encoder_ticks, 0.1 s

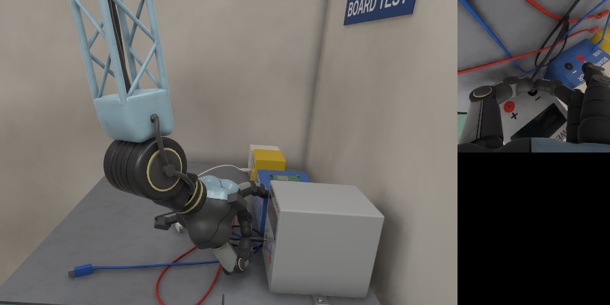R joints 32 66 -1 102 -48 -41 -26, 779 -302 40, 75 10 -65, 44 67 60, 1, tips 0 -14 157, 30 97 176, 0 11 159, -30 94 176. Torso joints 684. Camera 413 -744 378, 55 79 -29, 83 -55 7
2414,2804,2040,3211,1502,1576,1754,1,0,-14,157,30,97,176,0,11,159,-30,94,176,684

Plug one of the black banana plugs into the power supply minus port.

2418,2806,2042,3197,1491,1584,1766,0,0,-5,152,30,97,176,0,-4,151,-30,94,176,684
